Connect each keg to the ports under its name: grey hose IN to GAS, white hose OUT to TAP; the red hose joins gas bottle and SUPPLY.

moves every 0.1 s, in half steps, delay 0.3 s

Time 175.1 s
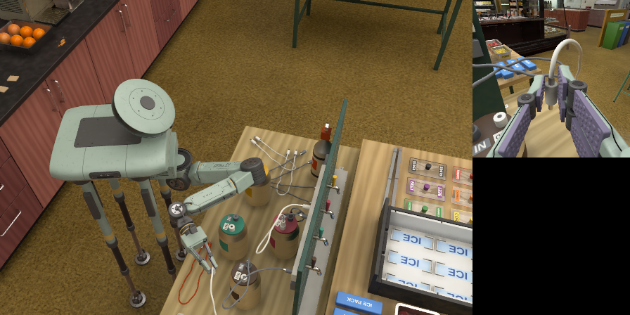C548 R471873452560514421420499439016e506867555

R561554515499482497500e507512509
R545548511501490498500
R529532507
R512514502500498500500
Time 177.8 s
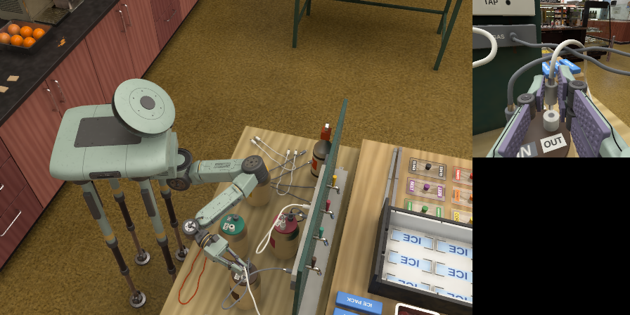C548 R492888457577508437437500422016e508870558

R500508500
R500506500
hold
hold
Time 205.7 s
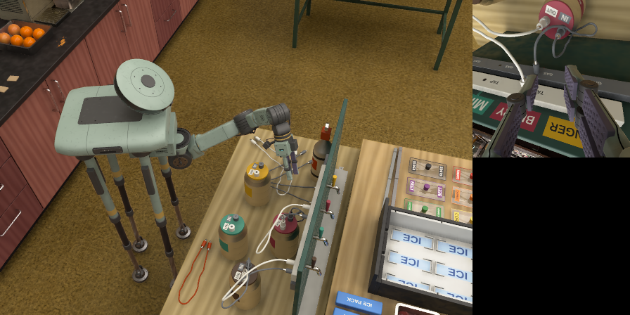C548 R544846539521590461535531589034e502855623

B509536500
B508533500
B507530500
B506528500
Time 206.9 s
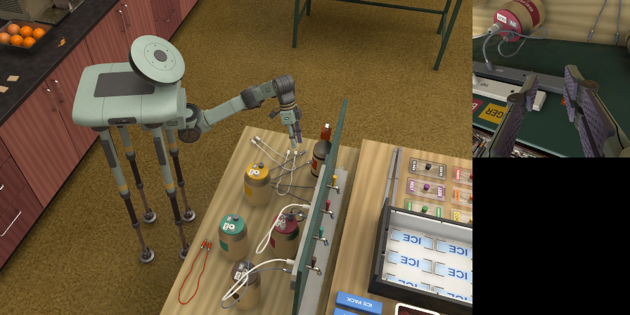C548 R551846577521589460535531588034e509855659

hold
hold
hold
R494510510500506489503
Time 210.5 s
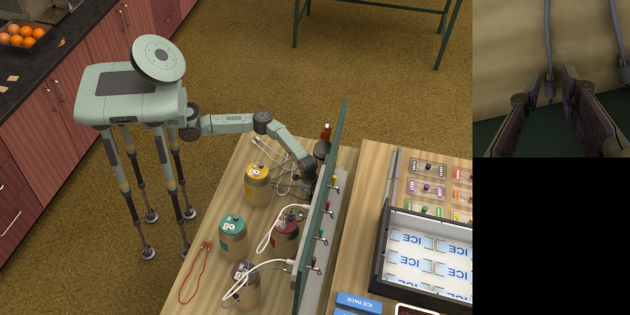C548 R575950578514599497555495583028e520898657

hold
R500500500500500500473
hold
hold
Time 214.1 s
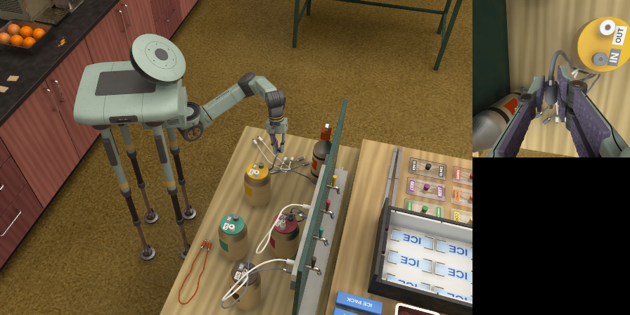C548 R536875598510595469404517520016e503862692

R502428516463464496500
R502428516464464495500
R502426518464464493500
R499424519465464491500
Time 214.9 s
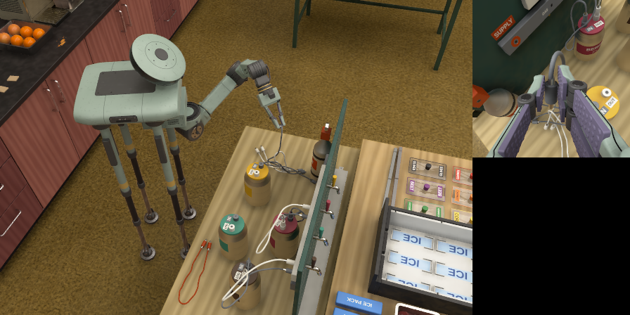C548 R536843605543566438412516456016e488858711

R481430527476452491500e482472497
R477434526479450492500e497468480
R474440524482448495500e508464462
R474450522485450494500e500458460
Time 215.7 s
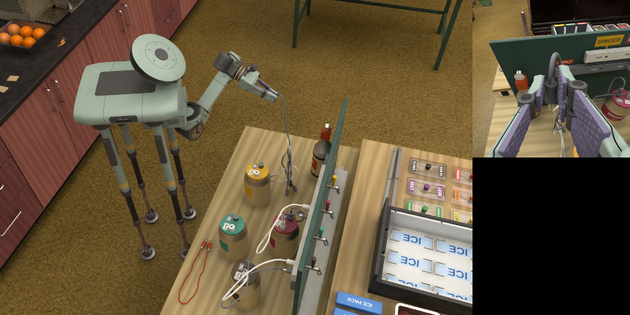C548 R528815615585540467463502407016e482845706

R500498500501496498500
hold
hold
hold
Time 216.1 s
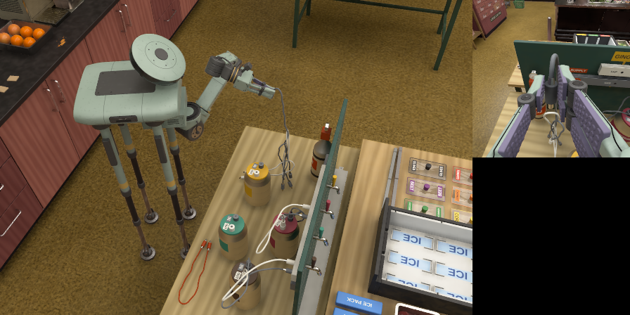C548 R526813616590538479478500403016e482842702

hold
R502502501
hold
hold
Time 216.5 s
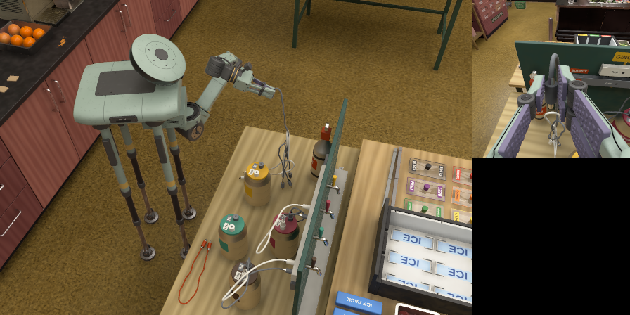C548 R526813616590538480478500402016e482842702

hold
hold
hold
hold
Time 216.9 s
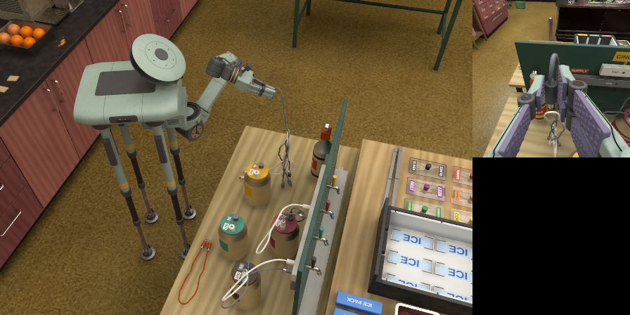C548 R526813616590538480478500402016e482842702

hold
hold
hold
hold
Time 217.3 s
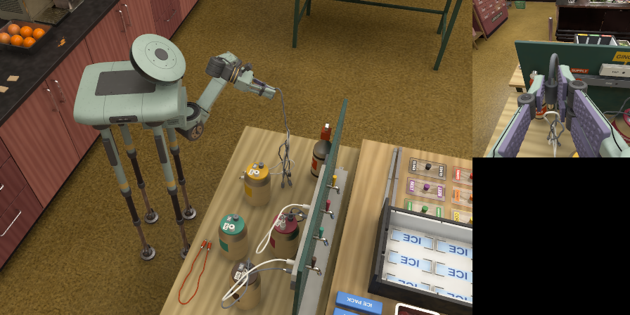C548 R526813616590538480478500402016e482842702

hold
hold
R501490520500506496500
R503478542498512493500
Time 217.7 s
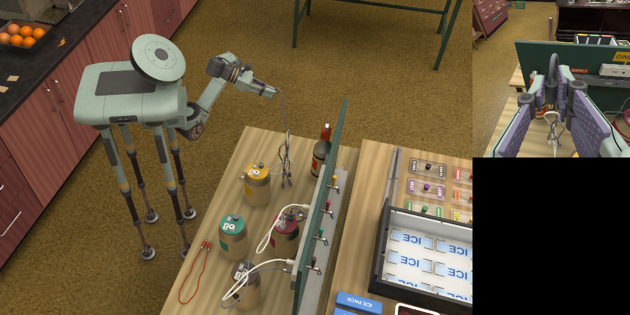C548 R526813616590538480478500402016e482842702

R505466566495518492500
R506460579495522490500
R508456586494526487500e510570547
R508458585494524487500e512564535
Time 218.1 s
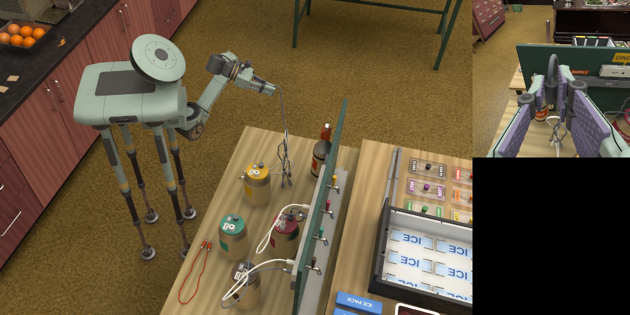C548 R527810622590535474472500404016e483848708

R508462576496522488500e510552525
R505468564495518490500
R505476549496514494500
R502498533498508495500
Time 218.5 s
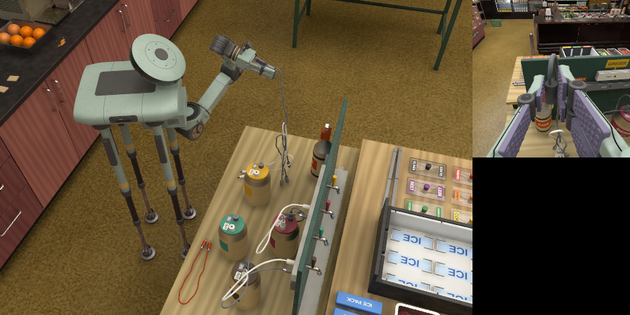C548 R528801641586526456454500411016e485862717

R502576516499504497500
R500632504e513624533
R502526501e507524503
R501372498e490384464
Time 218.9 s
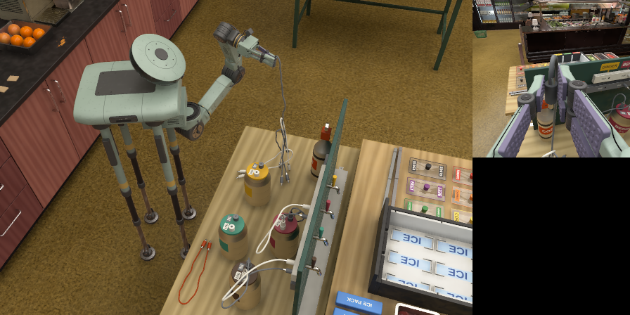C548 R529799650583521447446500416016e486872721

R491354495e483368459
R495432496
R506548502497498497500
R504640501e517626541
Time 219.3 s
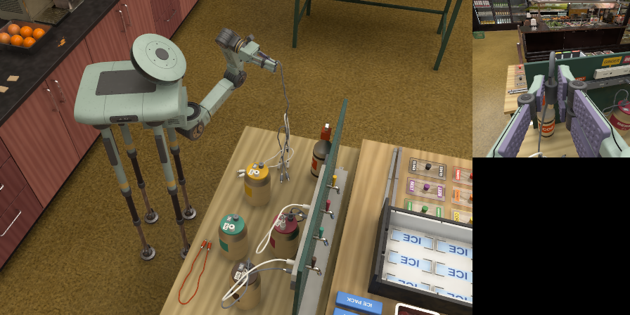C548 R529795651582522447445500416016e485863717

R500570500e511562517
R500412500e491420473
R493342495e477358453
R493402495
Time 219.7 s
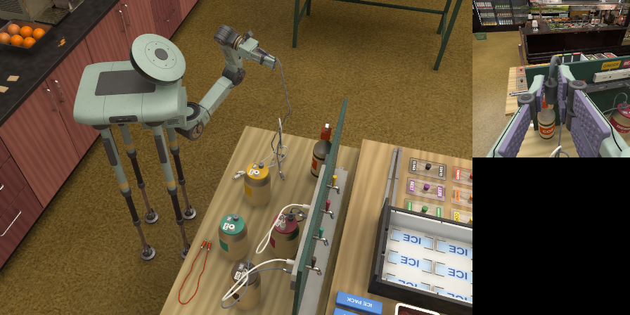C548 R529808651583519447447500416016e487877722

R502506501
R505610504e521598536
R502614501
R503482499
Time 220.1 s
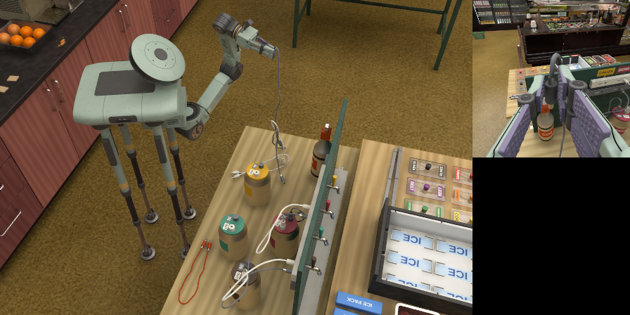C548 R529787650582521447446500416016e484860716

R497356497e475370452
R491366496e476382450
R496444499
R506490502
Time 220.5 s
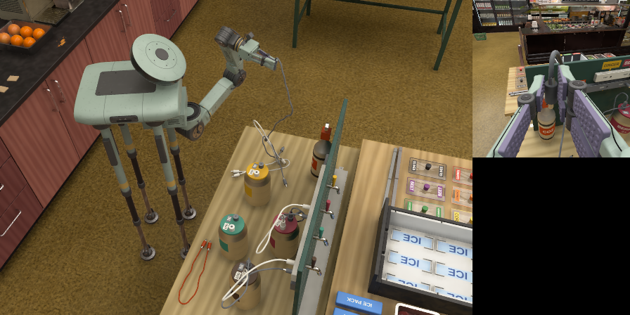C548 R530793651582521447446500416016e484859716

R502498501
hold
hold
hold
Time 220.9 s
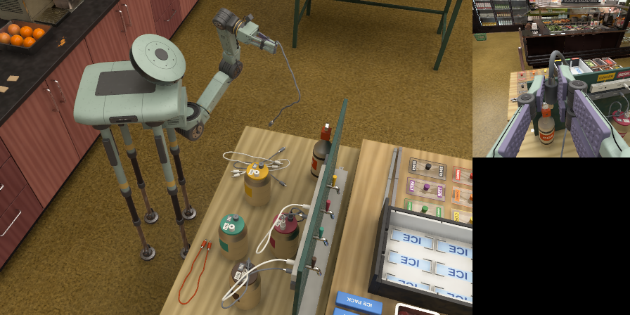C548 R529781651582521447446500416016e483854713

hold
hold
hold
hold
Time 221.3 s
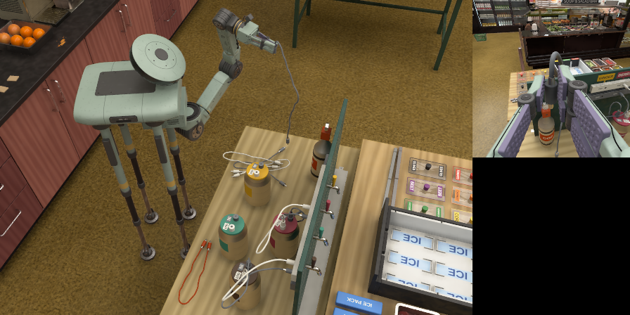C548 R529781651582521447446500416016e483854713

hold
hold
hold
hold
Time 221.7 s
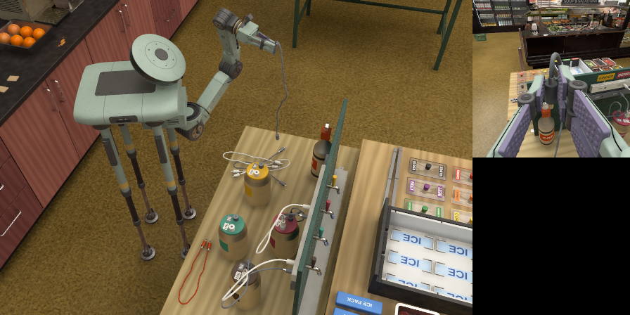C548 R529781651582521447446500416016e483854713

hold
hold
hold
hold
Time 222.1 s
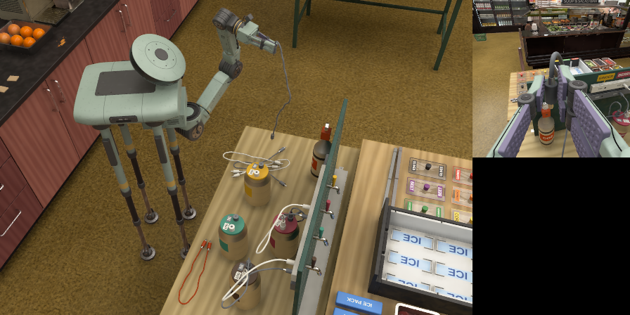C548 R529781651582521447446500416016e483854713

hold
hold
hold
hold
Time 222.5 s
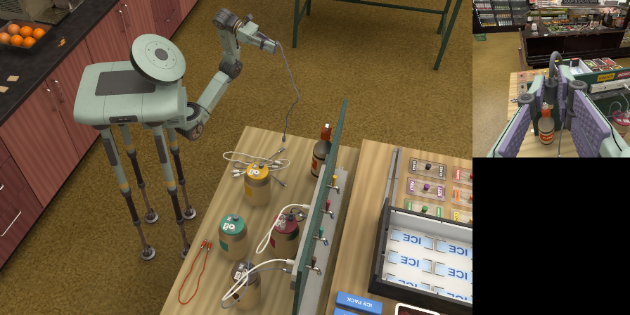C548 R529781651582521447446500416016e483854713

hold
hold
hold
hold
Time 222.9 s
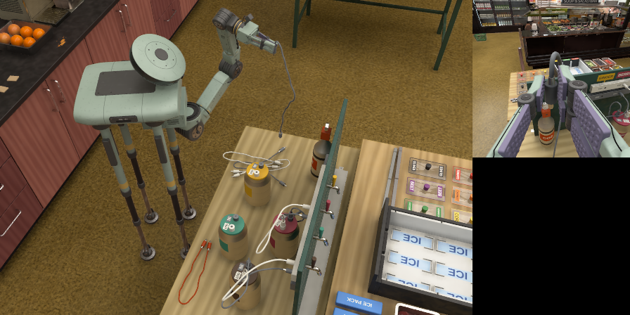C548 R529781651582521447446500416016e483854713

hold
hold
hold
hold
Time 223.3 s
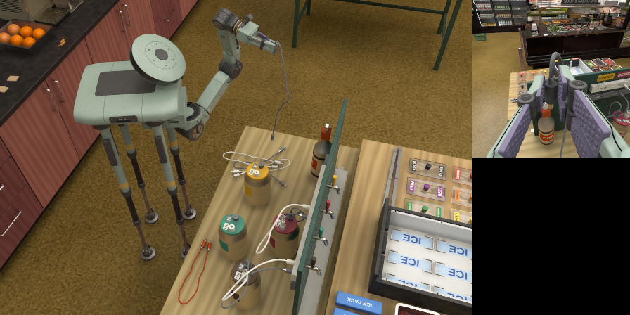C548 R529781651582521447446500416016e483854713

hold
hold
hold
hold
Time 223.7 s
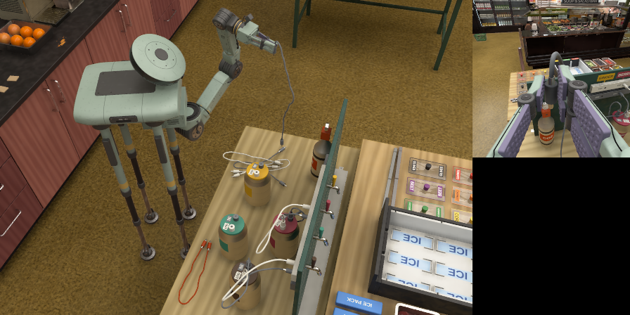C548 R529781651582521447446500416016e483854713

hold
hold
hold
hold
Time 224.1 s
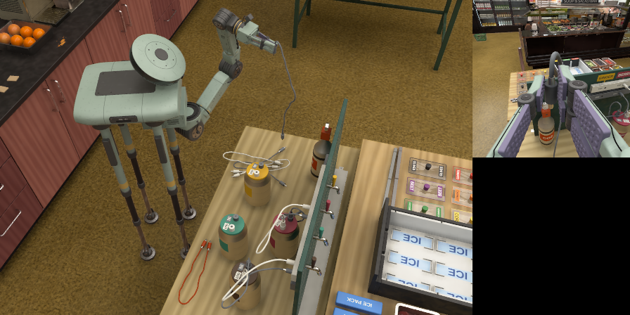C548 R529781651582521447446500416016e483854713

hold
hold
hold
hold
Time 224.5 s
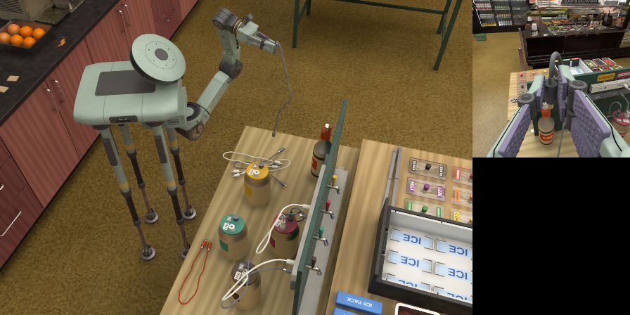C548 R529781651582521447446500416016e483854713

hold
hold
hold
hold
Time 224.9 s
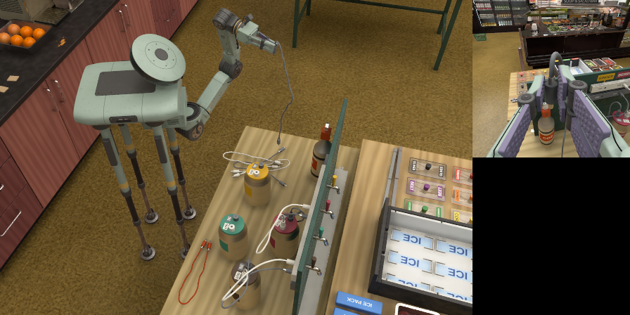C548 R529781651582521447446500416016e483854713

hold
hold
hold
hold
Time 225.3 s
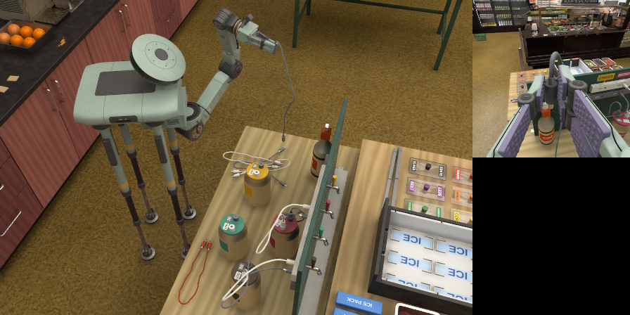C548 R529781651582521447446500416016e483854713

hold
hold
hold
hold
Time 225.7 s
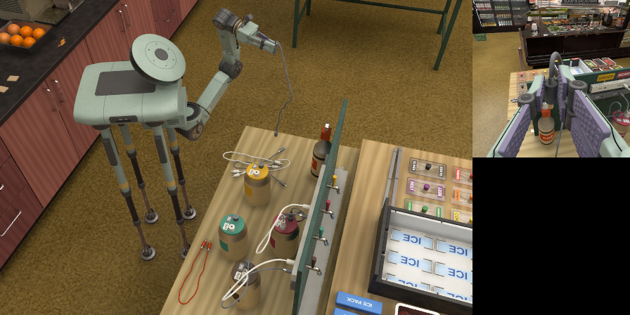C548 R529781651582521447446500416016e483854713

hold
hold
hold
hold
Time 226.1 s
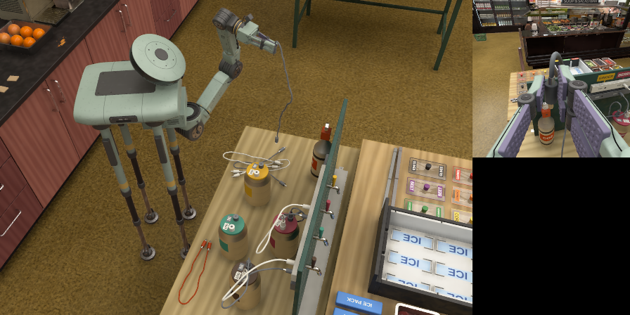C548 R529781651582521447446500416016e483854713

hold
hold
hold
hold
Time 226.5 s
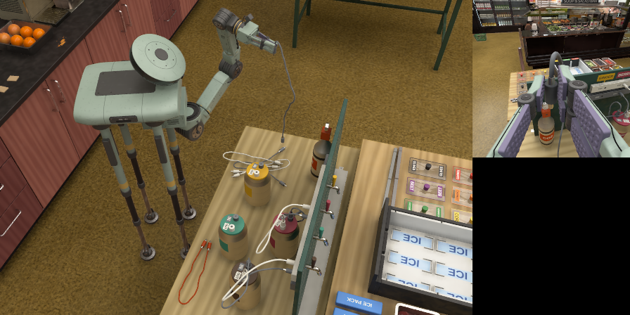C548 R529781651582521447446500416016e483854713

hold
hold
hold
hold
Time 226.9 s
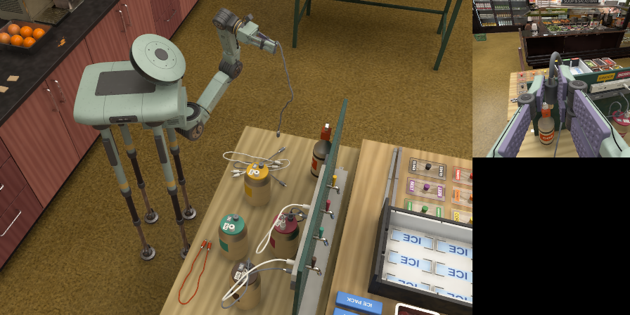C548 R529781651582521447446500416016e483854713

hold
R479512492500502500500
R455528483502504501500
R435544473503506503500
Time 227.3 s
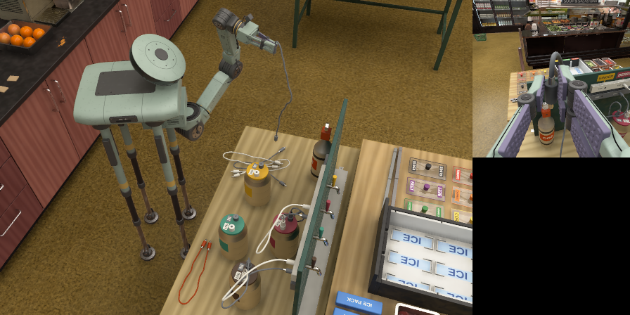C548 R529781651582521447446500416016e483854713

R424558464503510508500
R421568459506514513500e509518505
R432570459508518514500e502518511
R445578458507522515500e495526519
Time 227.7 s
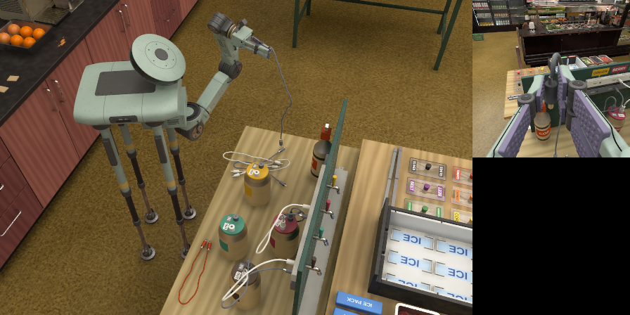C548 R518788646580522445443500418016e482857716

R456588458506524517500
R465594457506528517500
R474596456506530517500
R480598456506530517500e547568488
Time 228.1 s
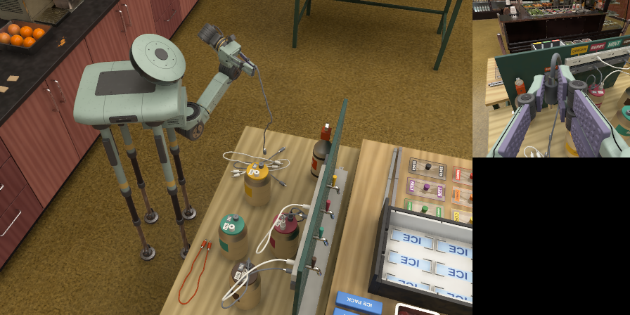C548 R504805637570532436433498426016e483863719

R489596466504530517500e549578483
R504588506503528514500e534594494
R517574551504524512500e518602505
R522558572503520510500e494586517
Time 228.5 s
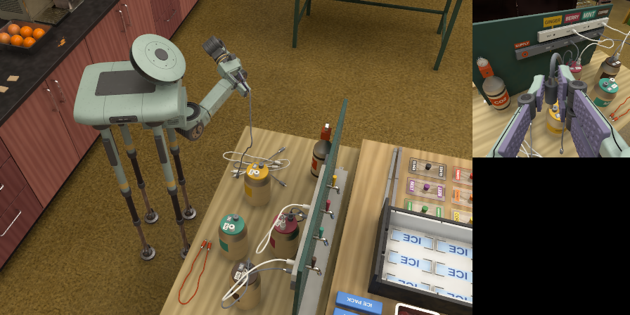C548 R499826628550542425419491441016e492878717

R523546569502516507500e473568532
R518532554503510503500e470542529
R511522538501506503500e474528522
R506512519e482510514
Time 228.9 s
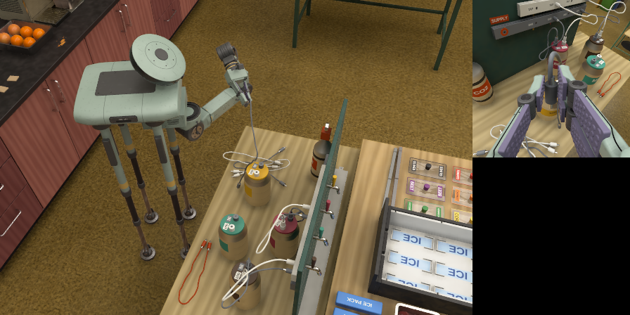C548 R502841638533547418411485456016e492898721

hold
hold
hold
hold
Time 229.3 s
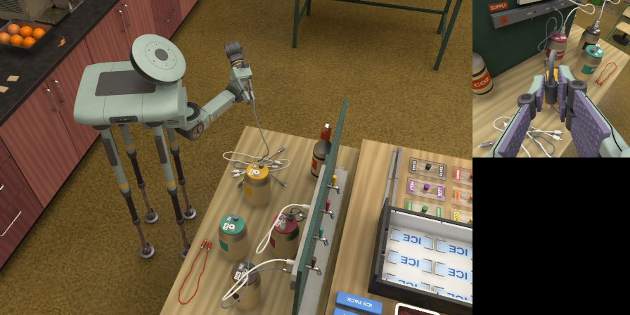C548 R504845645529548417410484460016e488902724

hold
hold
B499498500
B499495500
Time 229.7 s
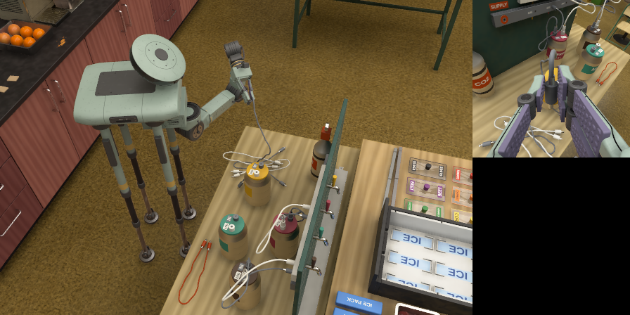C548 R504845645529548417410484459016e488902724

B498492500
B496488500
B495485500
B494482500
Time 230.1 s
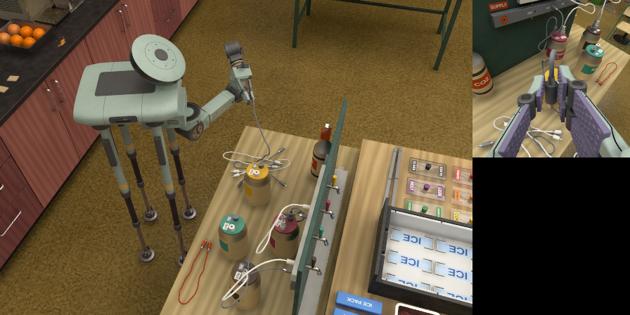C548 R504845644529548417410484459016e487902722

B493479500
B492476500
B492473500
B491470500
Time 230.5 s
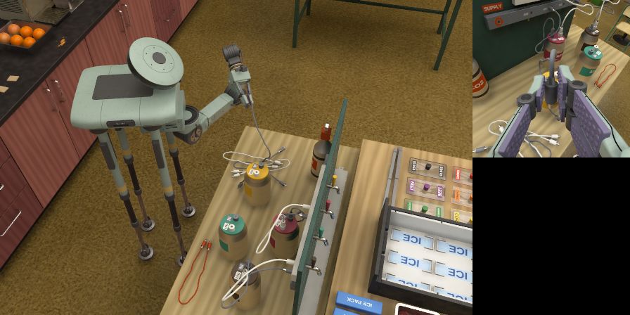C548 R502845636529548417410484459016e485902714

B490467500
B489465499
B488463500
B488462500
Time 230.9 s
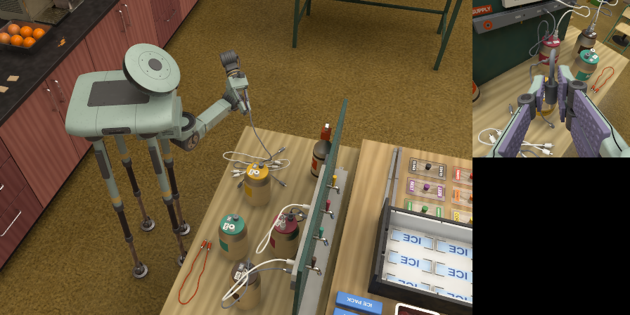C548 R499845624529548417410484459016e482902701

B487460500
B487458500
B487457500
B486457500
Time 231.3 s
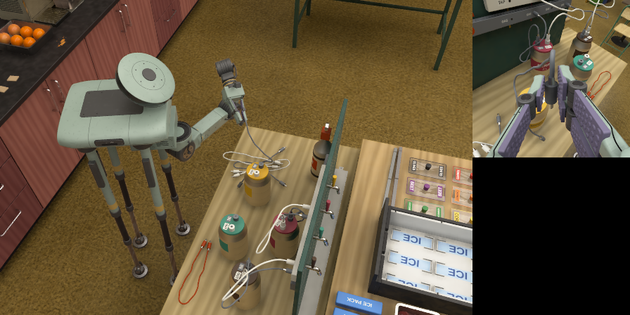C548 R494845607529548417410484459016e477902684

R501500503500502500500 B485455500
B486456499
B486455499
B486456500
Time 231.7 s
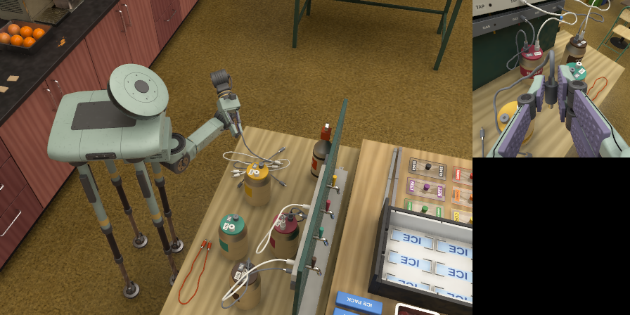C548 R489845588529548417410484460016e472902665

B486456500
B487457500
B487457500
B487459500
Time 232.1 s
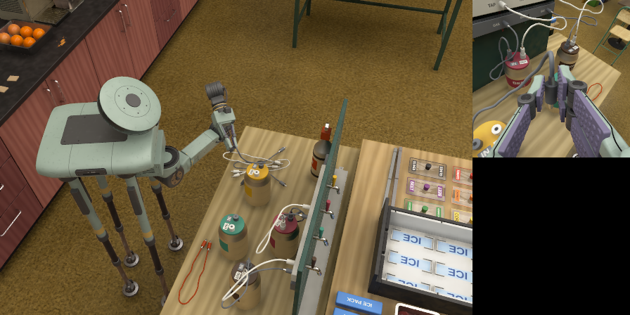C548 R484845568528548417410484460016e467902645

B488462500
B488463500
B489465500
B489467500
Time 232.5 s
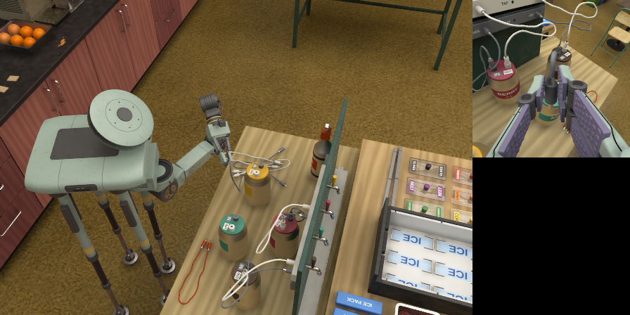C548 R479845549528548417410484460016e462902626

B491470500
B492473500
B492475500
B493479499
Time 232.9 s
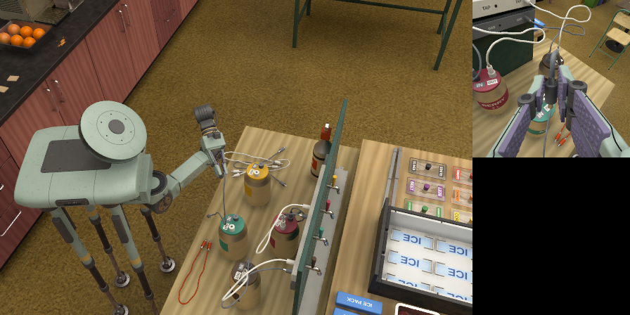C548 R475845534528548417410484460016e458902612

B494481500
B495485500
R500500500 B496488500
B497492500
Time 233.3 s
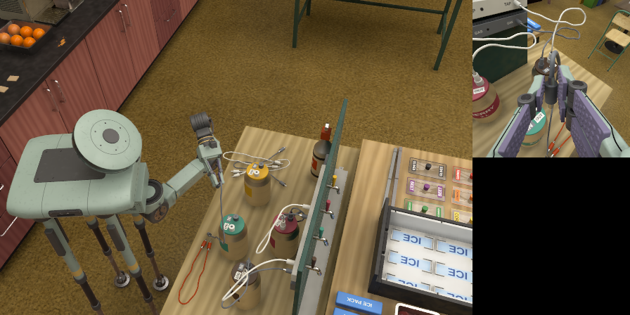C548 R472845523528548417410484460016e455902602

B499495500
hold
hold
hold
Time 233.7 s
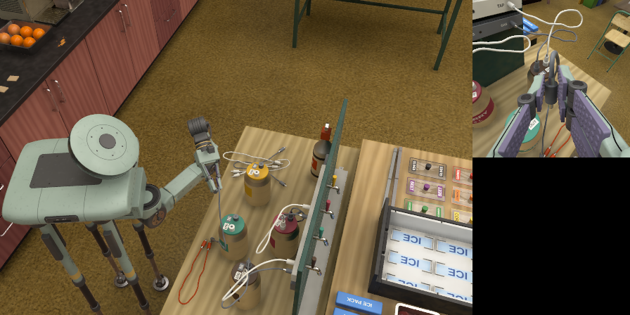C548 R470845519528548417410484460016e454902598

hold
hold
hold
hold
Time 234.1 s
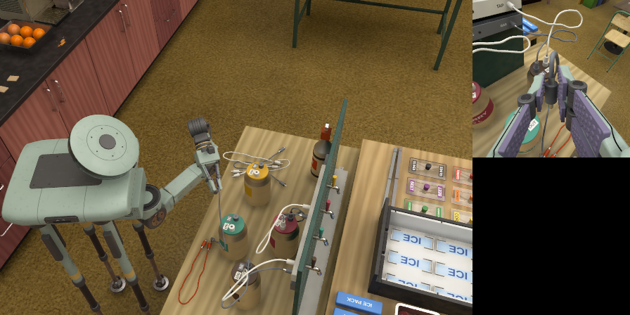C548 R471845519528548417410484460016e454902598

hold
hold
R507514522499504502500e488518508
R515528544500510504500e471530521
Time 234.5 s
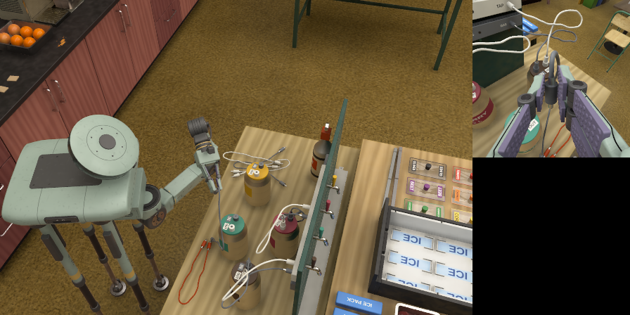C548 R471845519528548417410484460016e454902598

R523542569500514504500e457544529
R528552584500516506500e441544535
R530556591500518506500e429536541
R529556592500518506500e427522539
